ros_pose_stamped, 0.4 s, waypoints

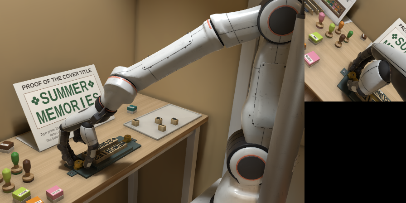R 485 236 36, 0 0 -100, 95 31 0, 31, tips 21 41 177, 34 92 178, 9 93 178, -14 57 94, -30 55 85. Base. Camera -209 731 571, 60 -71 -37, -75 -66 5
pose: {position: {x: 0.4852, y: 0.2357, z: 0.0360}, orientation: {x: -0.586, y: -0.811, z: -0.001, w: 0.002}}
gripper: {position: 0.0306}
thumb: {thumb_x: 0.0213, thumb_y: 0.0408, thumb_z: 0.1766}
index: {index_x: 0.0338, index_y: 0.0925, index_z: 0.1779}
middle: {middle_x: 0.0094, middle_y: 0.0931, middle_z: 0.1776}
ring: {ring_x: -0.0139, ring_y: 0.0569, ring_z: 0.0940}
little: {little_x: -0.0300, little_y: 0.0552, little_z: 0.0848}
base: {forward: 0.0000, left: 0.0000, turn_left: 0.000}

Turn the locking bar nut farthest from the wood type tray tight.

pose: {position: {x: 0.4861, y: 0.2349, z: 0.0369}, orientation: {x: -0.495, y: -0.869, z: -0.002, w: 0.002}}
gripper: {position: 0.0310}
thumb: {thumb_x: 0.0215, thumb_y: 0.0406, thumb_z: 0.1767}
index: {index_x: 0.0340, index_y: 0.0933, index_z: 0.1781}
middle: {middle_x: 0.0094, middle_y: 0.0930, middle_z: 0.1777}
ring: {ring_x: -0.0140, ring_y: 0.0569, ring_z: 0.0941}
little: {little_x: -0.0297, little_y: 0.0552, little_z: 0.0849}
